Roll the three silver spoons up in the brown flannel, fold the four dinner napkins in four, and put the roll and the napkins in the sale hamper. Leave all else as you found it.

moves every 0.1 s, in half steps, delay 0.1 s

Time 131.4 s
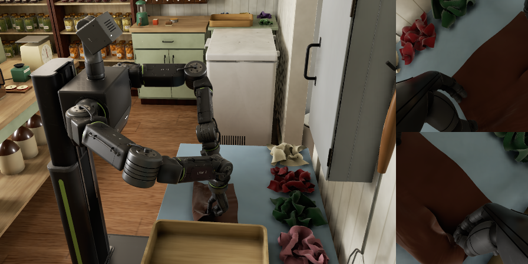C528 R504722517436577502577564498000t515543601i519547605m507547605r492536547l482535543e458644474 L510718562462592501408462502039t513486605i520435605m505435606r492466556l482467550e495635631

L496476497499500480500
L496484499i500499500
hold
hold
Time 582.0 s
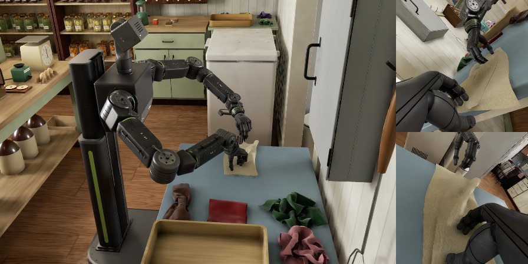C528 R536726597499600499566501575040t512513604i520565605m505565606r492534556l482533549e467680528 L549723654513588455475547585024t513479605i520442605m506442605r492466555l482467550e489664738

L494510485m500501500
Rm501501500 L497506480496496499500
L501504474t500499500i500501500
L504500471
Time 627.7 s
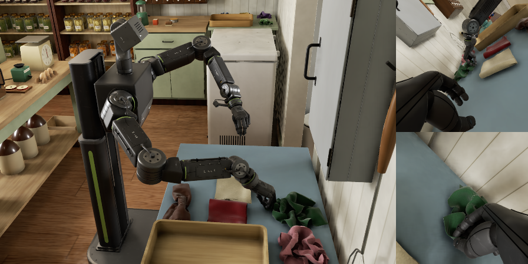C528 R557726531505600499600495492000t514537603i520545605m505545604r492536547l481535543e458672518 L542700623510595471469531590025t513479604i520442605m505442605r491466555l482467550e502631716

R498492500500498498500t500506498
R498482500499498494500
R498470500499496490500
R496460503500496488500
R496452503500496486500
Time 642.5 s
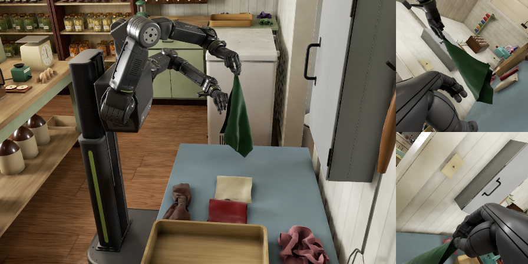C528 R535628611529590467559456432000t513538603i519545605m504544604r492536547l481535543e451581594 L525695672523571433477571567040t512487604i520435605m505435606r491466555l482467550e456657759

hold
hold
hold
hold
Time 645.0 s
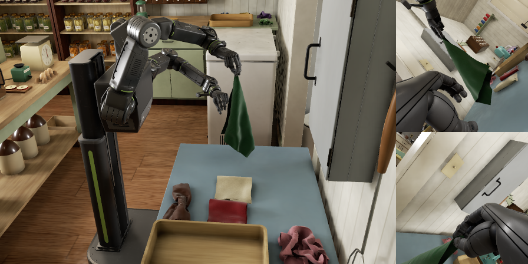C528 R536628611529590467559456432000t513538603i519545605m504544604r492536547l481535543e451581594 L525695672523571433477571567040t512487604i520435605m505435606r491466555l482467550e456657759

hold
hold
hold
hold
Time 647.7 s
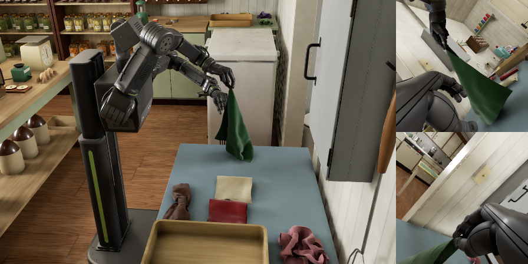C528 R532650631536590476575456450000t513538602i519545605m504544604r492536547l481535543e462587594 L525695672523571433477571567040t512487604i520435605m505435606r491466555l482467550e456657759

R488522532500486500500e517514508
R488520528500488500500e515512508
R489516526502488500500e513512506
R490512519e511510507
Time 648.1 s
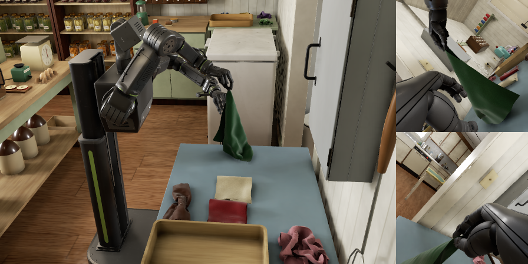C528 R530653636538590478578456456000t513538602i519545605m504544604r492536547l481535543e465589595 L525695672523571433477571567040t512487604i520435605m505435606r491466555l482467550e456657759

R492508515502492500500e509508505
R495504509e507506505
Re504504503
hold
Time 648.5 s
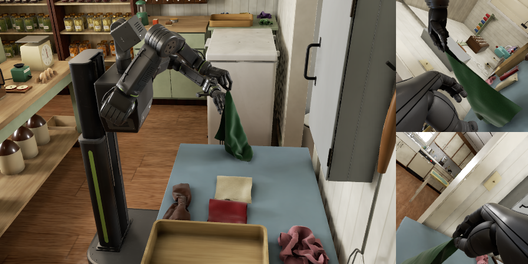C528 R529655639539590480580456459000t513538602i519545605m504544604r492536547l481535543e466590595 L525695672523571433477571567040t512487604i520435605m505435606r491466555l482467550e456657759

hold
hold
hold
hold
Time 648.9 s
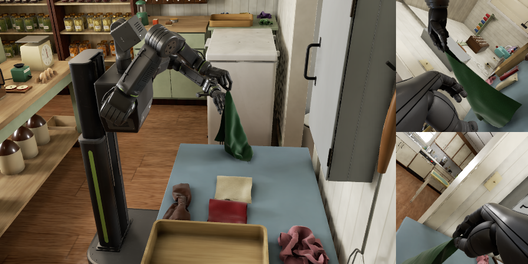C528 R529655639539590481580457459000t513538602i519545605m504544604r492536547l481535543e466590595 L525695672523571433477571567040t512487604i520435605m505435606r491466555l482467550e456657759

hold
hold
hold
hold
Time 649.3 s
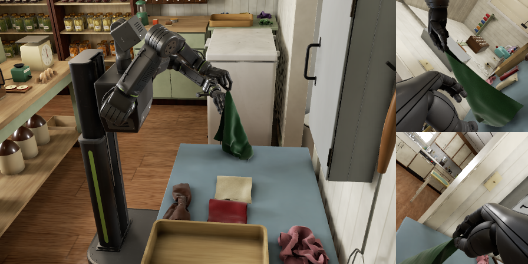C528 R529655639539590481580457459000t513538602i519545605m504544604r492536547l481535543e466590595 L525695672523571433477571567040t512487604i520435605m505435606r491466555l482467550e456657759

hold
hold
L496498499496496503500
L496500499493490507500
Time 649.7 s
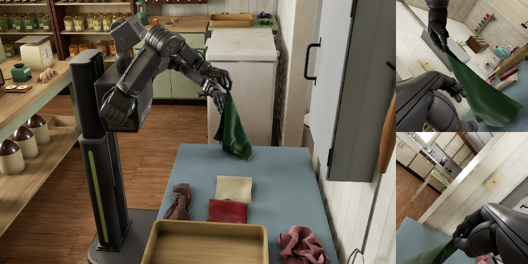C528 R529655639539590481580457459000t513538602i519545605m504544604r492536547l481535543e466590595 L525695672523571433477571567040t512487604i520435605m505435606r491466555l482467550e456657759

L496502497487486512500
L496504497486482514500
L493504495482478516500
L493506495480476517500
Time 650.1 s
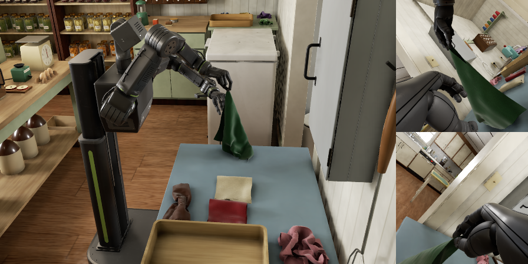C528 R529655639539590481580457459000t513538602i519545605m504544604r492536547l481535543e466590595 L524696671524568430469573561040t512487604i520435605m505435606r491466555l482467550e455657759

L493506493478474519500
L493508493479472521500
L491510491477470523500
L491510491477468523500i500499500m500499500
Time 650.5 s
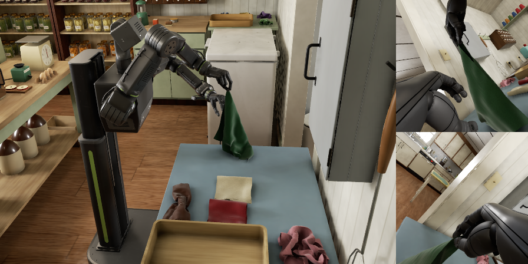C528 R529655639539590481580457459000t513538602i519545605m504544604r492536547l481535543e466590595 L524697670527562426454575547040t512487604i520435605m505435606r491466555l482467550e454657760

L489510491475466523500
L489512489473466526500
L489512489473466526500
L491514489473464526500
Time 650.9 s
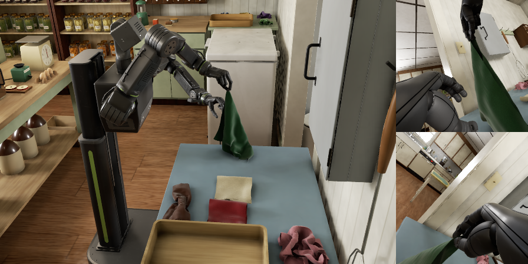C528 R529655639539590481580457459000t513538602i519545605m504544604r492536547l481535543e466590595 L522698669532556423438573527041t512487604i520434605m505434606r491466555l482467550e453658760

L489514489473464526500
L488514487473464528500t500501500
L488514487473464526500
L488514485473466526500
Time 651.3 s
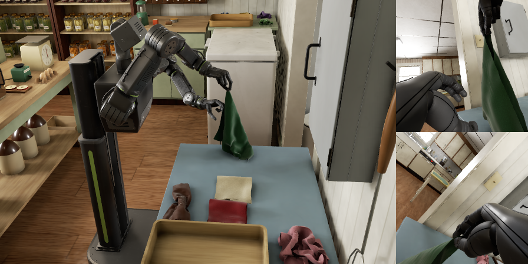C528 R529655639539590481580457459000t513538602i519545605m504544604r492536547l481535543e466590595 L521700667539549422425566504041t512487604i520434605m505434606r491466555l482467550e453661759

L488514485475466525500
L488514485475468525500
L488514485477470523500
L486514486479472523500
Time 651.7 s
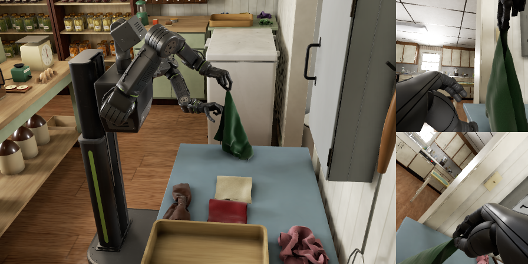C528 R529655639539590481580457459000t513538602i519545605m504544604r492536547l481535543e466590595 L520702665547544423418555482042t512488604i520434605m505434606r491466555l482467550e455666758

L486512486481472521500
L486512486480474519500
L486512484482476516500
L486512482482478516500
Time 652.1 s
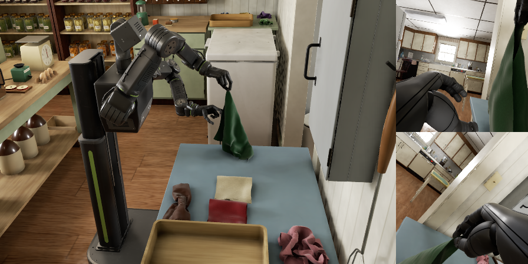C528 R529655639539590481580457459000t513538602i519545605m504544604r492536547l481535543e466590595 L518704664553541426417543465042t512488604i520434605m505434606r491466555l482467550e458671756

L485512480484478516500
L485514478484478516500
L482516474484478516500
L482516472484480516500
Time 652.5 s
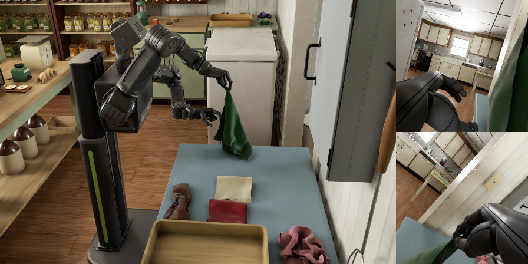C528 R529655639539590481580457459000t513538602i519545605m504544604r492536547l481535543e466590595 L517706661558539429419532452042t512488604i520434605m505434606r491466555l482467550e460679752

L480516470484480516500e501570462
L482516470484480514500e490576457
L482516470484480514500e480582454
L482516470484480514500e469584450
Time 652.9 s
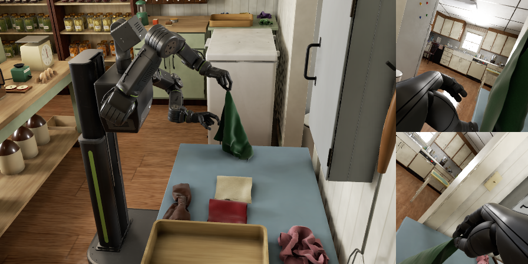C528 R529655639539590481580457459000t513538602i519545605m504544604r492536547l481535543e466590595 L514708657562538432422521441042t512488604i520434605m505434606r491466555l482467550e461688747

L482516468484482514500e455588445
L482516470485482512500e438588442
L482514474487484512500e432580442
L483514478489484509500e434570442
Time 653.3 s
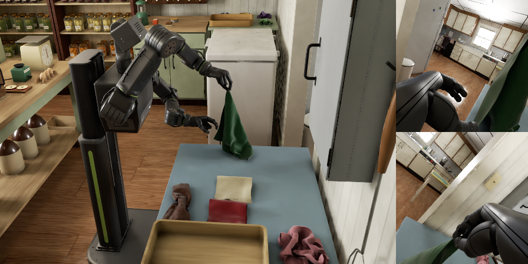C528 R529655639539590481580457459000t513538602i519545605m504544604r492536547l481535543e466590595 L512711652566537435427510432042t512488604i520434605m505434606r491466555l482467550e456702739

L485512480491486509500e443558447
L487512479491488507500e451548452
L490508483493490507500e460536459
L490506487495492505500e467528466
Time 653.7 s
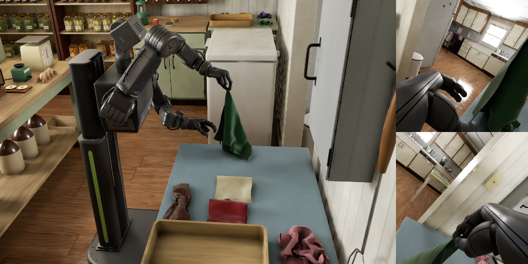C528 R529655639539590481580457459000t513538602i519545605m504544604r492536547l481535543e466590595 L510713649569537437432503427042t512488604i520434605m505434606r491466555l482467550e446711731

L493504491e479518479
Le488510487
hold
hold
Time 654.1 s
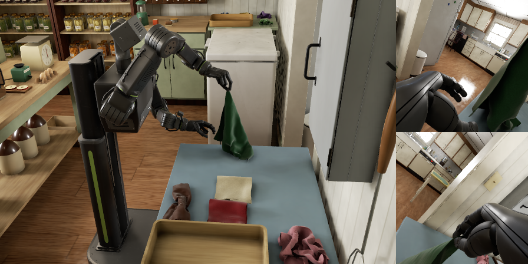C528 R529655639539590481580457459000t513538602i519545605m504544604r492536547l481535543e466590596 L509714648570537439434500425042t512488604i520434605m505434606r491466555l482467550e442715726

hold
L503500494t500499500e497506492
L511502489i500501500m500501500e496510482
L518506482e495516474
L523508479e494518469
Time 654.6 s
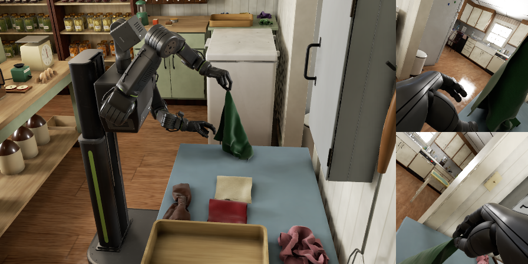C528 R529655639539590481580457459000t513538602i519545605m504544604r492536547l481535543e466590595 L510714647570537439434500425041t512487604i520434605m505434606r491466555l482467550e442716725

L524510481t500495500i500503500m500503499e494518469
L524508483t500498500m500503500e494516471
L522506487t500497500m500502500e495514474
L521504491t501493499i500504499m500504499r500500498l501500498e493512477
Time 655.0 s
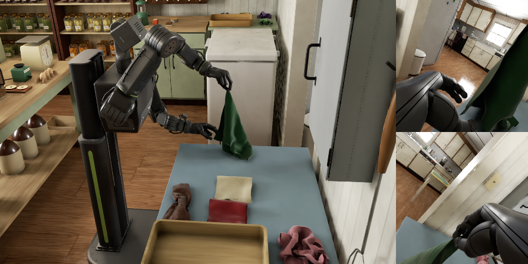C528 R529655639539590481580457459000t513538602i519545605m504544604r492536547l481535543e466590596 L514715644570537439434500425035t512485604i520437605m505437605r491466555l482467550e441718721

L517502494t500500501i500501500m500501500r500501500l501501500e491510479
L515502494t500496500i500503500m500503500r500500499e489510481
L511500494t500500501i500501501m500501501r500500501e487508481
L510500497t500497500i500502500m500501500e487508481
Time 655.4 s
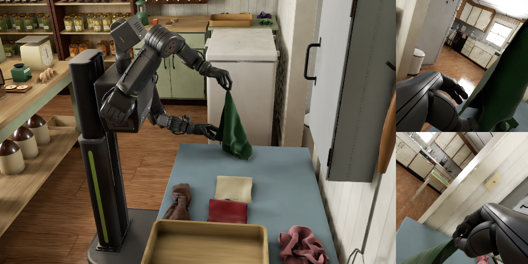C528 R529655639539590481580457459000t513538602i519545605m504544604r492536547l481535543e466590596 L517716643570537439434500425030t513481605i520439605m505439605r491466555l482468549e439720717

L506500497t499500500m500501500e488506487
Lt500501500
Lt500501500
Lt500498500i500502500m500502500
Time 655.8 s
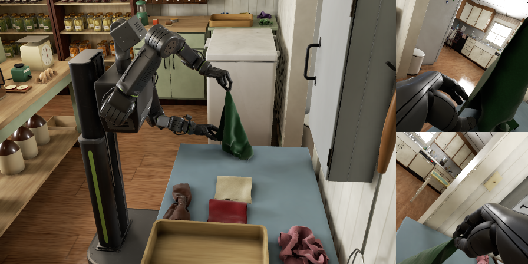C528 R529655639539590481580457459000t513538602i519545605m504544604r492536547l481535543e466590596 L519716643570537439434500425028t512481605i520441605m505440605r491466555l482468550e438721715

Lt500495499
Lt500497500m500502500
Lt500498500
Lt500494499i500503499m500503499r500500499l500499499
Lt500499500i500501500m500501500r500500501l500499500
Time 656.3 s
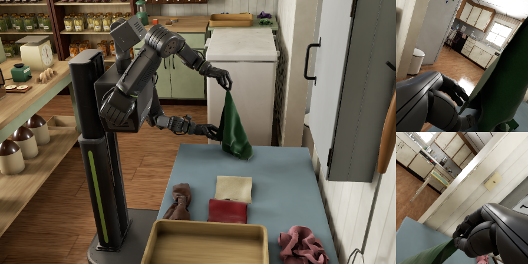C528 R529655639539590481580457459000t513538602i519545605m504544604r492536547l481535543e466590596 L519716643570537439434500425022t513477604i520443605m505443605r491466555l482468550e438721715

Lt500496499i500503500m500503500r500500499
Lt500502501i500500501m500501501r500500501l500500501
Lt500498500i500501500m500501500
Lt501493499i499503499m500503499r500500498l500500499
Lt500499500i500501500m500501500r501500500l500501500
Lt500497499i500503499m500503499r500500499l500500499
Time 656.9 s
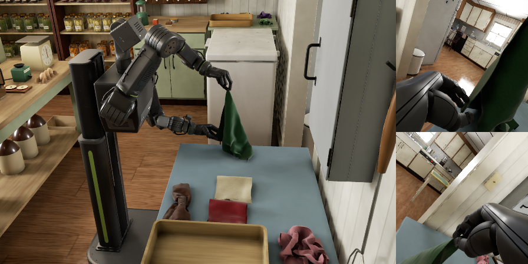C528 R529655639539590481580457459000t513538602i519545605m504544604r492536547l481535543e466590596 L519716643570537439434500425012t513471604i519446605m505447605r492466555l482467549e438721715

Lt499503501i501500501m500500501r500500501l500500501
Li500501500
hold
Lt500501500
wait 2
Lt500495500i500504500m500506499
hold
Li500504500m500506500
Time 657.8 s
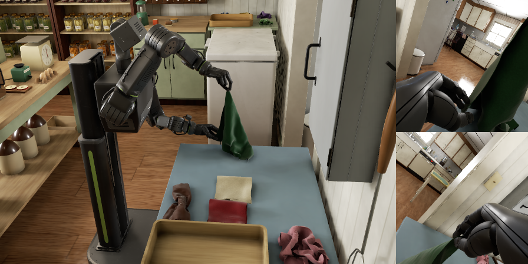C528 R529655639539590481580457459000t513538602i519545605m504544604r492536547l481535543e466590596 L519716643570537439434500425010t512472605i520449605m505450605r492466555l482467550e438721715

Lt500495500i500504500m500505500
Lt500496500i500504500m500505500
Lt500495500i500504500m500505500
Lt500495500i500505500m500505500
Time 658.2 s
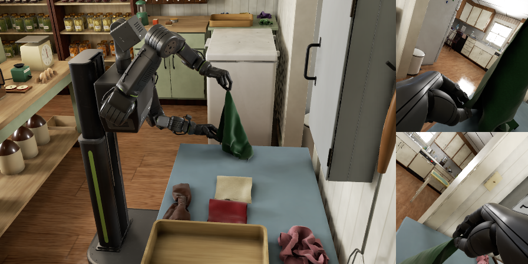C528 R529655639539590481580457459000t513538602i519545605m504544604r492536547l481535543e466590596 L519716643570537439434500425000t513467605i520454605m505456605r492466555l482467550e438721715

Lt500494500i500505500m500506500
Lt500492499i500505499m500506499
Lt500494498i499503499m499504498
Lt500486496i498506498m499508496r500500499l501500499
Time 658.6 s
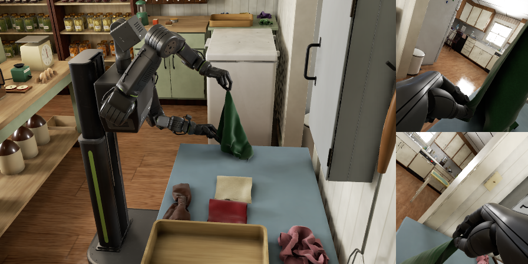C528 R529655639539590481580457459000t513538602i519545605m504544604r492536547l481535543e466590596 L519716643570537439434500425000t513467606i521457606m506457608r492466555l482467550e438721715

Lt501482494i497508497m498510495r500500497l501500498
Lt501480494m498511495
Li498508497l501500498
Lr500500498l500500498
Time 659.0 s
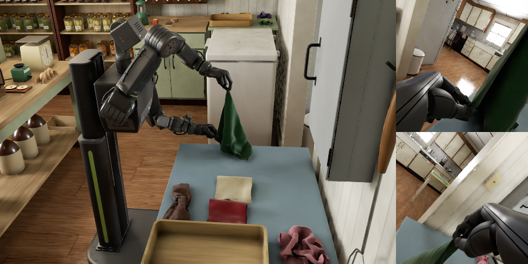C528 R529655639539590481580457459000t513538602i519545605m504544604r492536547l481535543e466590596 L519716643570537439434500425000t513466606i520457606m502461606r492466553l482467548e438721715

Lr500500498
Lt501482494r500500498l500500498
Lr500500498
Lr500500498l500499498
Lr500500498
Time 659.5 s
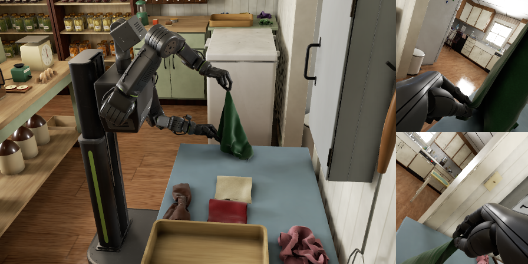C528 R529655639539590481580457459000t513538602i519545605m504544604r492536547l481535543e466590596 L519716643570537439434500425000t513466606i521458606m502462606r492467550l482467546e438721715

R497498496 Lr500499498l500499498
R500494488500498498500e504500485 L502492500504504497500
R503488477500494498500e509500464 L508486499507510495500e507496507
R507482463500488498500e512500440 L516476500513516492500r499499499l500499499e518492518
R512476452500482498500 L522468501517520490500
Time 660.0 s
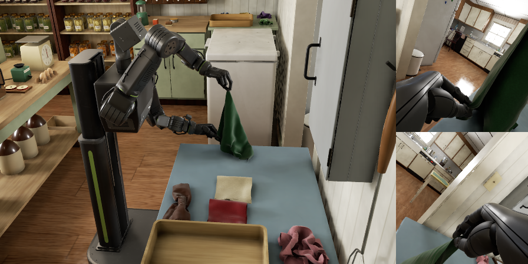C528 R530655638539590481580456460000t513538602i519545605m504544604r492536547l481535543e466590594 L519716643569538438433502426000t513466606i521458606m502462606r492466548l482466544e438721716

R517472441500480498500e490486421 L526460501521524487500
R518470435500476498500e477482418 L529456502522528485500r500499499
R515470433500476498500 L531452502524530483500
R513472432499474496500 L531450504526532482500
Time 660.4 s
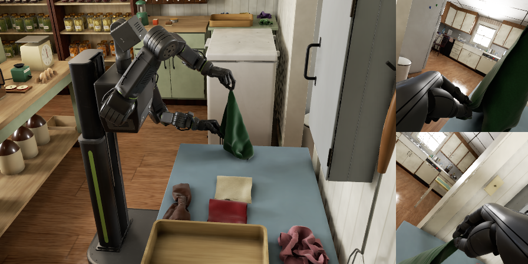C528 R532651630542590485583455468000t513538602i519545605m504544604r492536547l481535543e466588582 L523711643564540434425512435000t513466606i521458606m502462606r491465547l482465543e443718720

R512474434499474496500 L529450502526532482500
R510480436499474496500 L527450503526532482500
R508484440500476498500 L523452503524530483500
R505488445500476498500 L521454503522528485500
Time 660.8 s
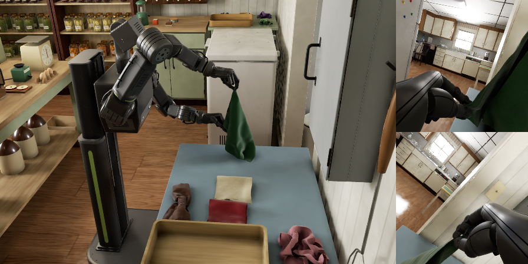C528 R535647620545589490586454479000t513538602i519545605m504544604r492536547l481535543e462587568 L527704644556544430417527451000t513466606i521458606m502461606r492464547l482465543e453711729

R503490447502478498500e492528406 L519456504522528485500
R501492449502478498500e492534406 L519456504522528485500
R501492449502478498500e488534411 L516456502522528485500e555416551
R502494451500478498500 L516456500522528485500e572382557
